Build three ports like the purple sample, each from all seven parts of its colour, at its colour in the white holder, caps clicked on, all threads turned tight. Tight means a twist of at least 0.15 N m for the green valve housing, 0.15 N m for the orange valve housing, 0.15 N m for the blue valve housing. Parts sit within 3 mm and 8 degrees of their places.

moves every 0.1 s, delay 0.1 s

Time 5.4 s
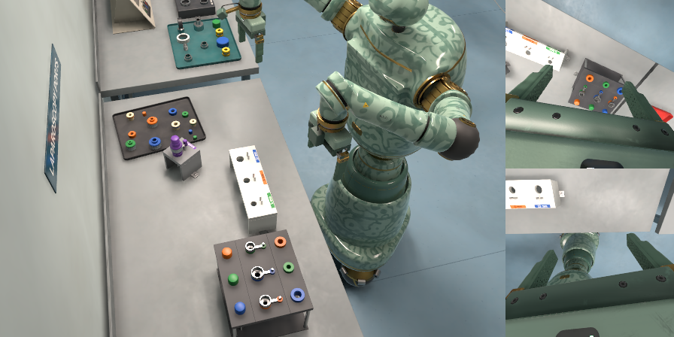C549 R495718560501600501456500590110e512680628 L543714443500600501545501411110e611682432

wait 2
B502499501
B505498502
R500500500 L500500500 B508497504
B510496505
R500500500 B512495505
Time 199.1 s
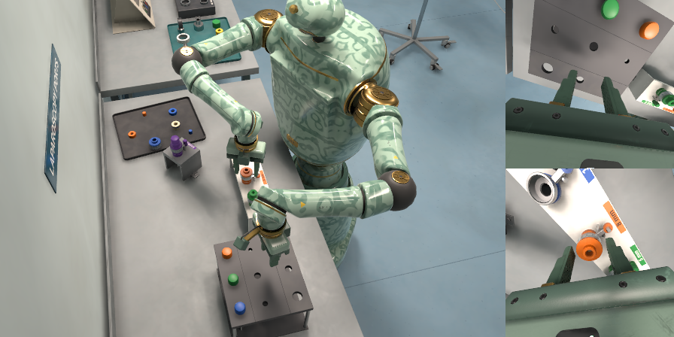C549 R493781487500600501600500503050e448713542 L509756400500600500459500591039e580707415

R500499501500447499500
R500499501499447500500
R501500501499447500500
R501500500500447500500
R500499500500452500500
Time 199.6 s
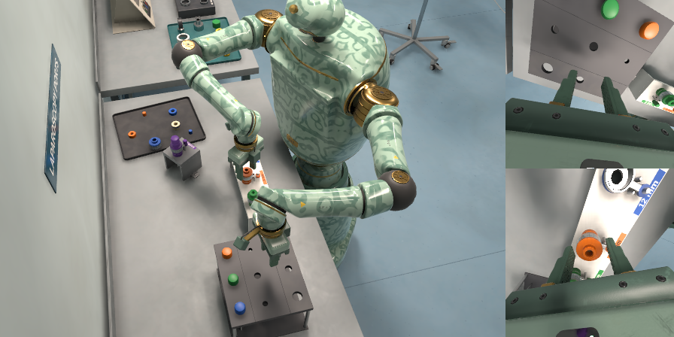C549 R494781488501600500549499587050e449706542 L509756400500600500459500591039e580707415

R500499500500460500500
R500500501500473500500
R500499500500489500500
hold
hold
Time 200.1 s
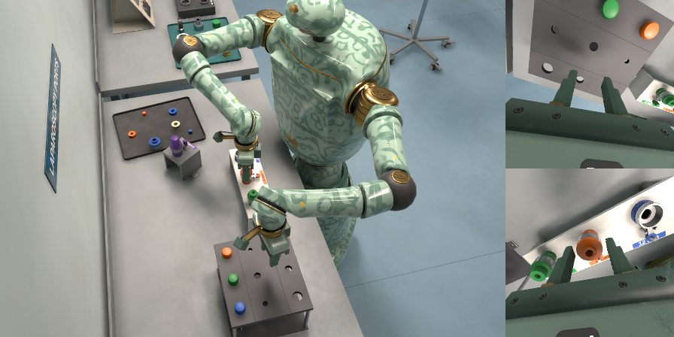C549 R493781487500600501499499600050e450704541 L509756400500600500459500591039e580707415

R501500501500500500497
R501500501500500500496
hold
R500499500500500500497
hold
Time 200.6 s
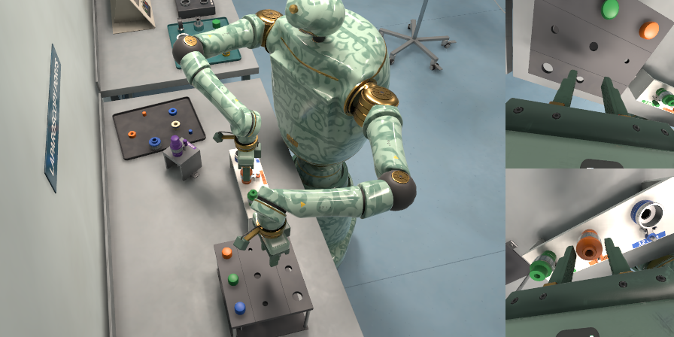C549 R493781488500600501499499600043e450704541 L509756400500600500459500591039e580707415

R500500501500500500497
hold
R500500500500501500497
R501499500
hold
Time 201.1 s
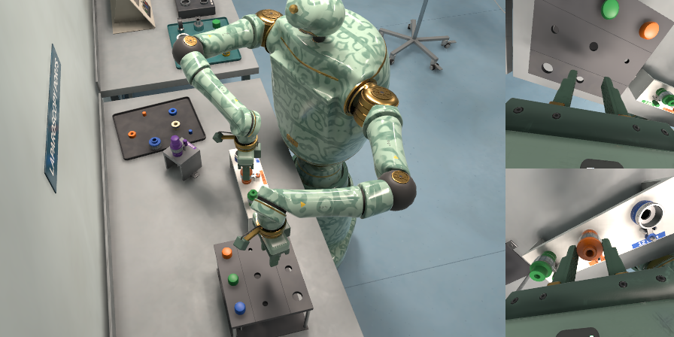C549 R493781487501600501500499600038e450704541 L509756400500600500459500591039e580707415

hold
hold
R500499500500499500490
R500499500500499500490
R500499501500500500490
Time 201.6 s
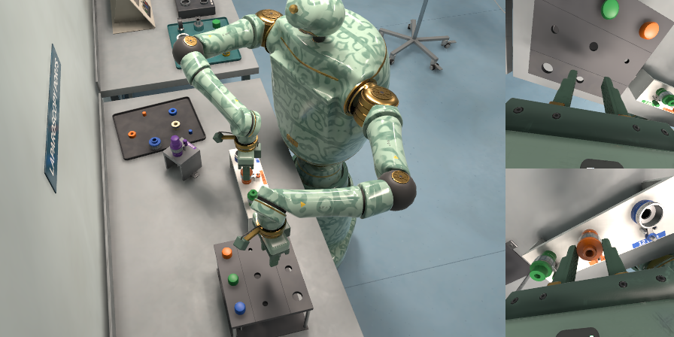C549 R493781487501600501499499600038e450704541 L509756400500600500459500591039e580707415

hold
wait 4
R500501500500515500500
R500502500500530500500
R500502500500542500500
R500502500500551500500
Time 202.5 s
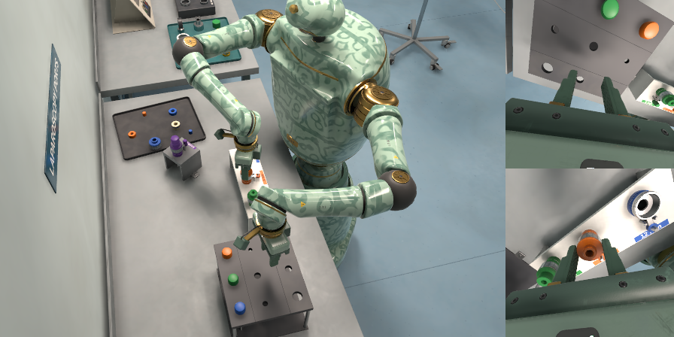C549 R493781488501600501530499595038e449706542 L509756400500600500459500591039e580707415

R500502500500555500500e497516502
R500502501500556500500
R501502501500556500500
R501502501501556500500
R501502500501556500500
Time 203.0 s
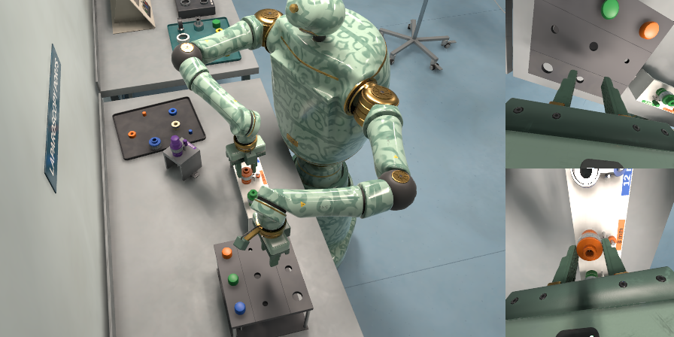C549 R493781488501600500598499521038e448713543 L509756400500600500459500591039e580707416

R501502500500556500500
R501502500500557500500
R501502500500556499500e499520502
R501502500500556499500
R501502500500556500500
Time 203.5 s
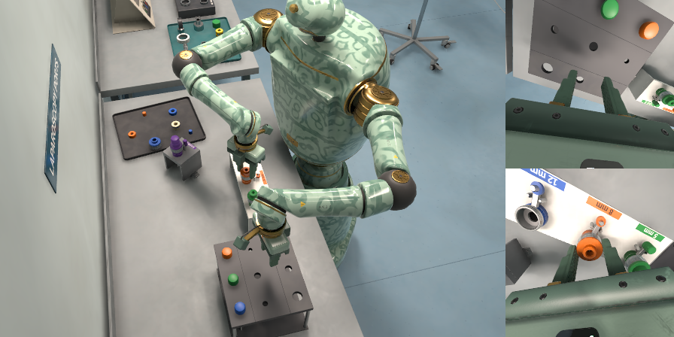C549 R493781488501600501565500424038e447721543 L509756400500600500459500591039e580707415

R501502500500556500500
R501502500500556500500
R500502500500557499500
R500502500500555499500e503522502
R500501500500547500500
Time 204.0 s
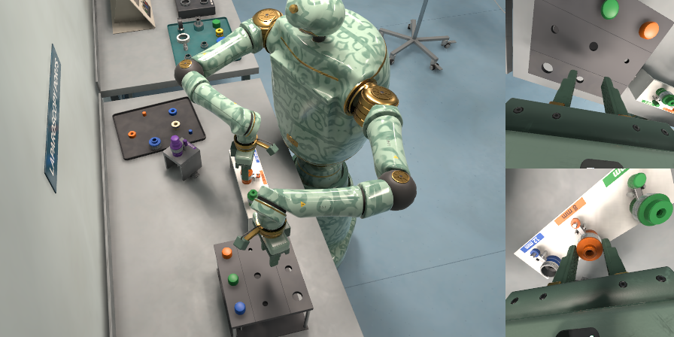C549 R493781488501600500465501406038e448731544 L509756400500600500459500591039e580707415

R501501500500535500500
hold
R501501500500501500500
hold
hold
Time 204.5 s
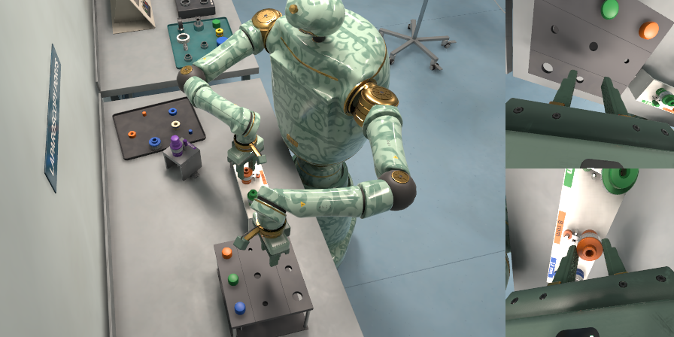C549 R493781488500600500432500427038e449733544 L509756400500600500459500591039e580707415

R501501501500499499512
hold
R500500500
hold
R500499500500498501500
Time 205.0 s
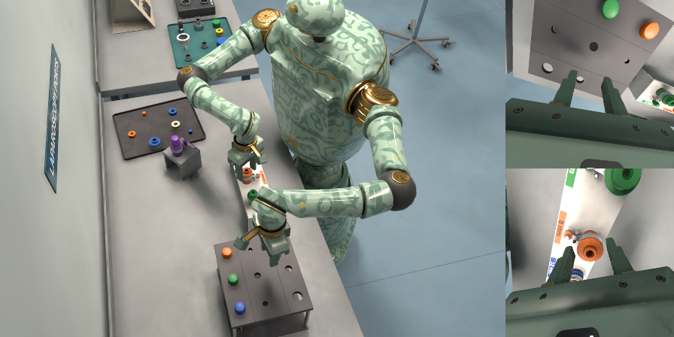C549 R493781488501600500433501426050e449734544 L509756400500600500459500591039e580707415

R500499501500486501500
R501498501500472500500
R501498501500459500500
R500499500500450500500
R500500500500446500500
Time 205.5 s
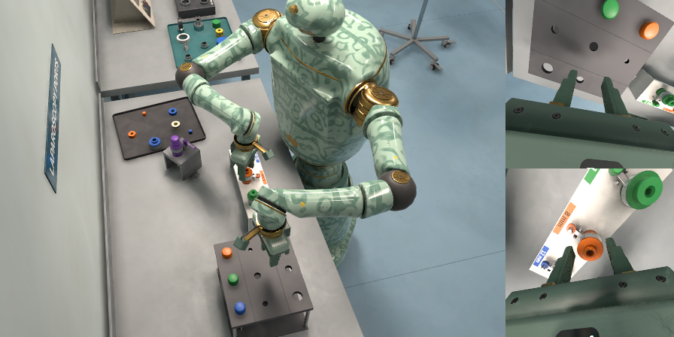C549 R493781488500600501476501403050e448727544 L509756400500600500459500591039e580707415

R500500501500445500500
R501499501500445500500
R501499500500446499500
R500499500500446499500e500489500
R500499501499446500500
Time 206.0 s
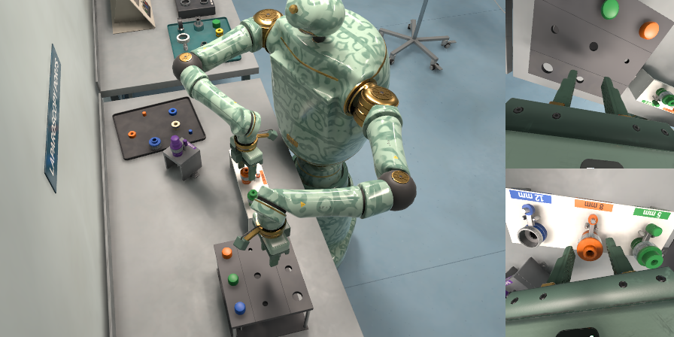C549 R493781488501600501573500431050e448719543 L509756400500600500459500591039e580707416

R501500501499446500500
R500500500500445500500
R500499500500445500500
R501499500500446500500
R501500501500446500500
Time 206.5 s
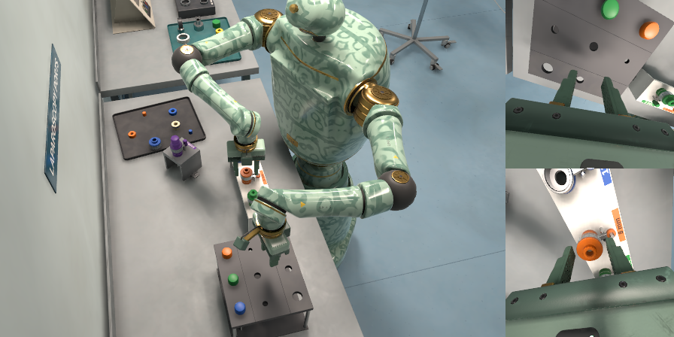C549 R493781488500600501596499529050e448711542 L509756400500600500459500591039e580707416

R500500501499446499500
R500499500499446499500
R500499500500445500500
R500499500500446500500
R500499500500446500500
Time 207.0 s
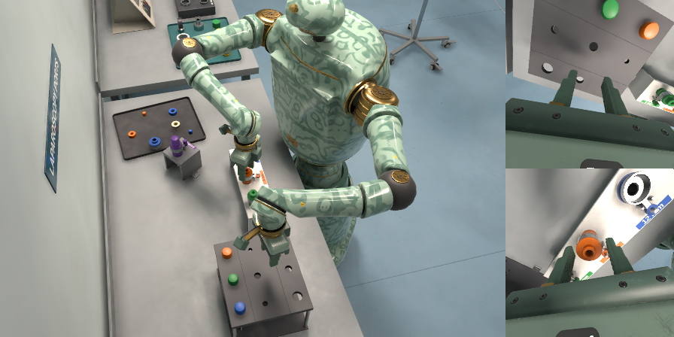C549 R493781488500600501522499598050e450704541 L509756400500600500459500591039e580707416

R500500501500446500500
R501500501500447500500e501495500
R501499500500455500500
R500499500500466500500
R500500501500481500500
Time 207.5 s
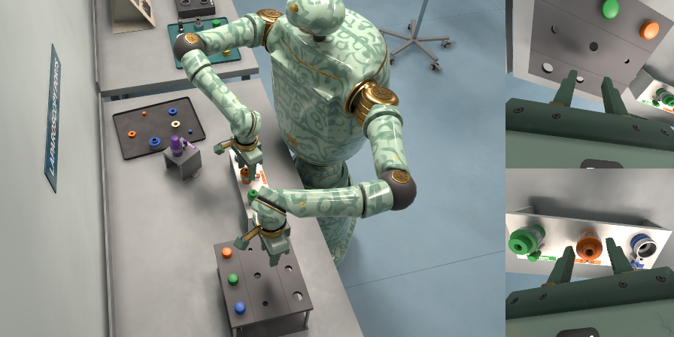C549 R493781488500600501434500575050e451701541 L509756400500600500459500591039e580707416

R500500501500494500500
hold
hold
R501499500500500500497
hold
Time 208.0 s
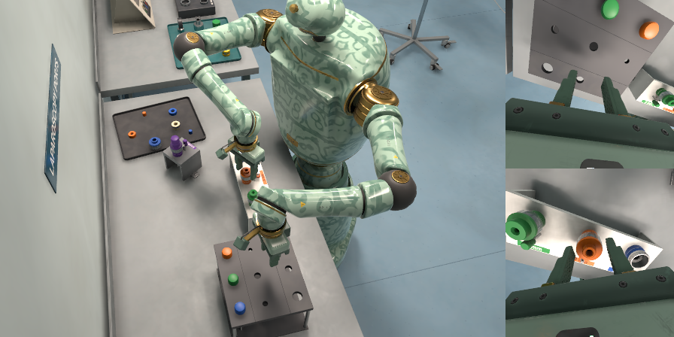C549 R493781488500600501426500567047e451701541 L509756400500600500459500591039e580707416

R500500501500500500497
R500500501
R500500500500500500497
hold
R501499501500500500497
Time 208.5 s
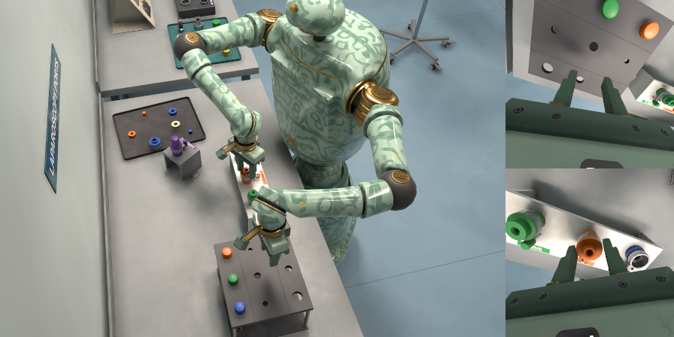C549 R493781488500600501426500567041e451701541 L509756400500600500459500591039e580707416

R501499501
R500499500500500500497
hold
hold
R501499501500500500496
R501499501500500500509
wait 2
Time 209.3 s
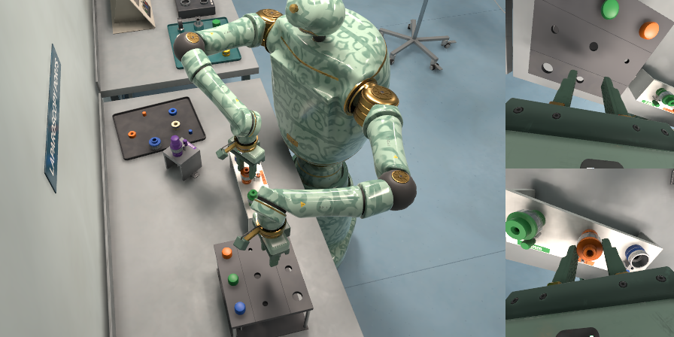C549 R493781488500600501426500567039e451701541 L509756400500600500459500591039e580707416

hold
hold
R500500500499500500504
hold
R500499501
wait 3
R501501500500515500500
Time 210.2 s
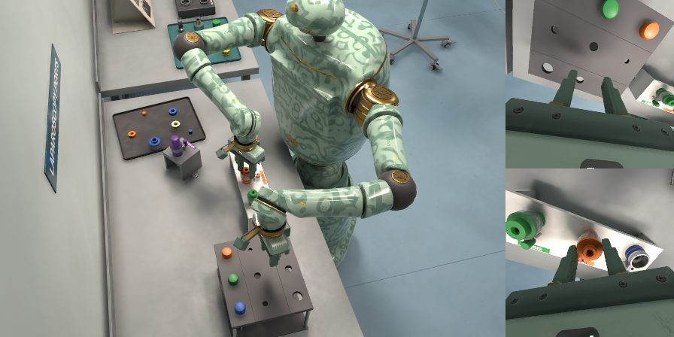C549 R493781488501600500426500567038e451701541 L509756400500600500459500591039e580707416

R500502500501531500500
R500502500500543500500
R500502500500552500500
R500502500500556499500
R500502500500557500500
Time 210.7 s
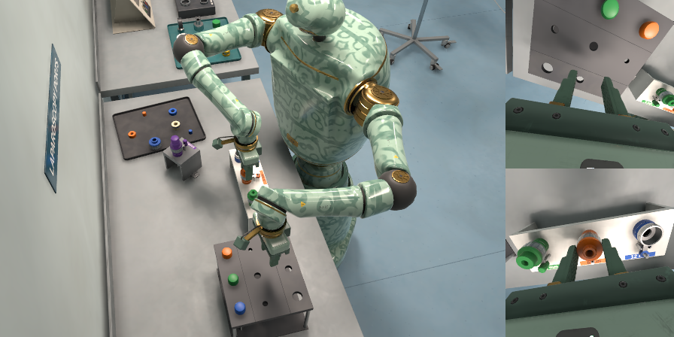C549 R493781488501600501500499600038e450704541 L509756400500600500459500591039e580707416

R500502500500558500500
R501502501500557500500e496516502
R501502501501557500500
R500502500501557500500
R500502500500557500500
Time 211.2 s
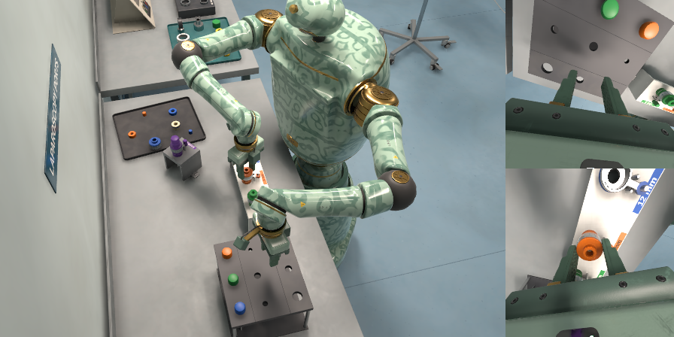C549 R493781488500600501588499547038e448711542 L509756400500600500459500591039e580707415

R501502500500558500500
R501502500500557499500
R501502500500557499500
R501502500500557500500
R501502500500556500500e500519502
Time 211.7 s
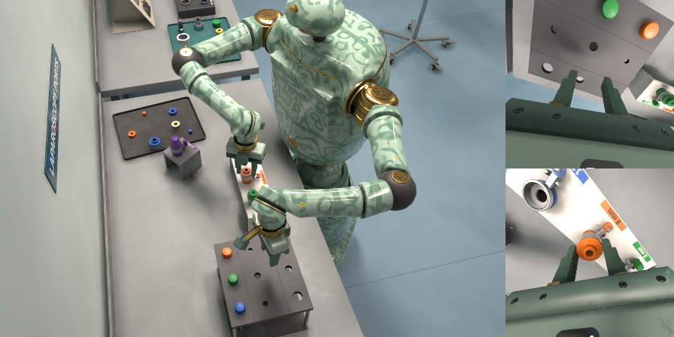C549 R493781488501600500588500452038e447718543 L509756400500600500459500591039e580707415

R501501500500549499500
R500501500500542499500
R500501500500536500500
R501501499500531500500
R501501499500527500500
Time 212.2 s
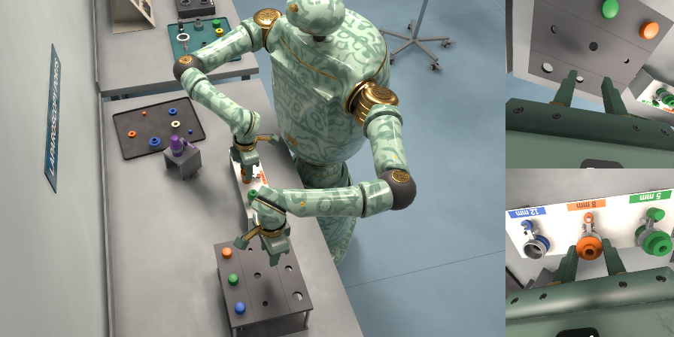C549 R493782488500600501525501403038e448725544 L509756400500600500459500591039e580707416

R501501499499524500500
R502501498499515500500
R502501498500507499500
hold
hold
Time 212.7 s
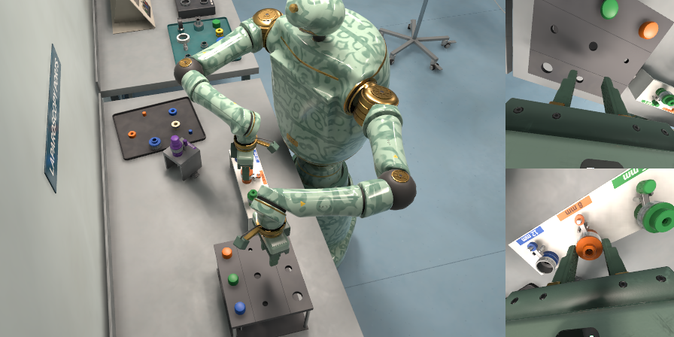C549 R493782488501600501498501400039e448727544 L509756401500600500459500591039e580707416

R501501498499499500500
R500501499499498500500
R500500499499498500500
R500500499500497500500
hold
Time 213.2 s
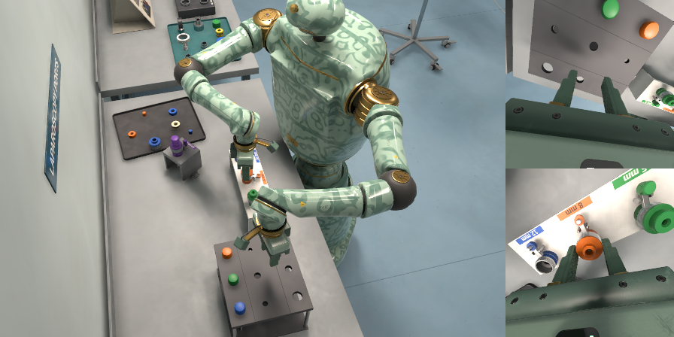C549 R493782488501600501501501400038e448726544 L509756400500600500459500591039e580707416

hold
hold
R500500500499500500513
hold
hold
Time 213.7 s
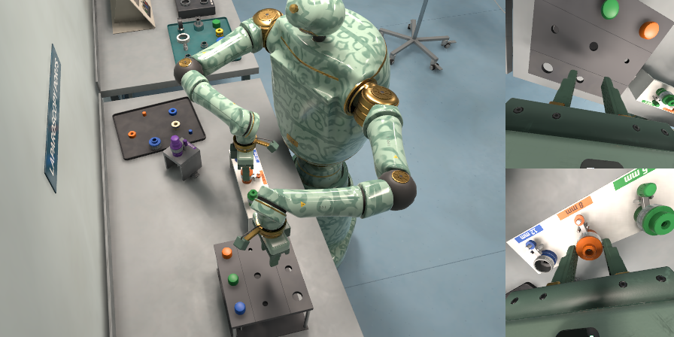C549 R493782488501600501502501400051e448726544 L509756400500600500459500591039e580707416

hold
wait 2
R500485500
R500468501500499501500
R499454503500496501500
R495445505500493500500
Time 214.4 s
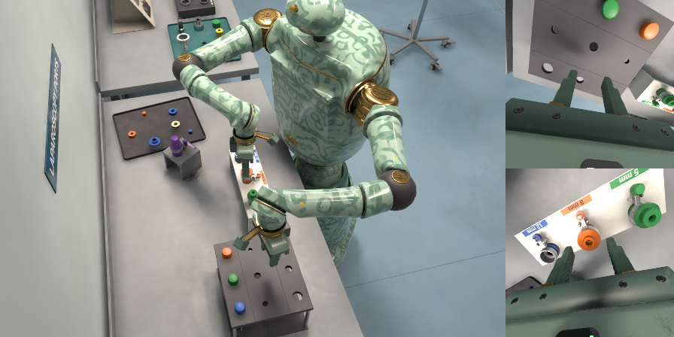C549 R493769488500600500505500400051e447718544 L509756400500600500459500591039e580707416

R488443509500491500500
R481446514501491500500e492465518
R471455521501491500500
R461467527500490500500
R454483532500489500500
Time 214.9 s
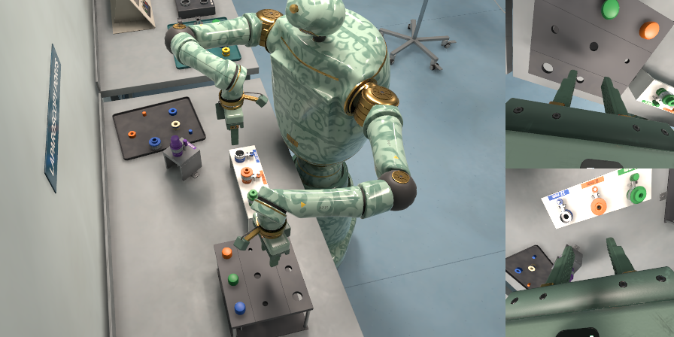C549 R479743497501600500522500403051e441700557 L509756400500600501459499591039e580707416

R451498534500490500500
R450509533500490500500
R451516533501489500500
R453522532501489501500
R454525532500489501500
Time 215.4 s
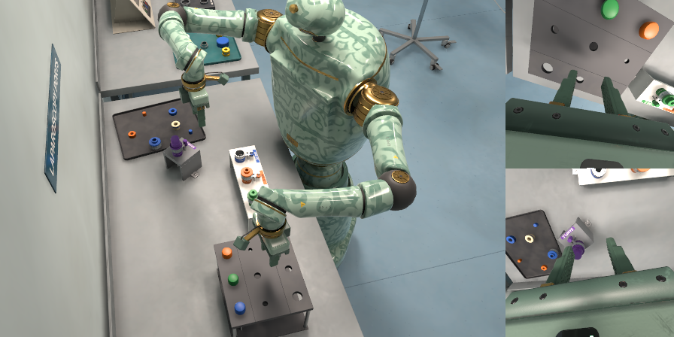C549 R452748515501600500542500409051e433702584 L509756400500600501459499591039e580707416

R455527531500489501500
R456529530500489501500
R456530529500489500500
R456530529500489500500
R456530530500489501500
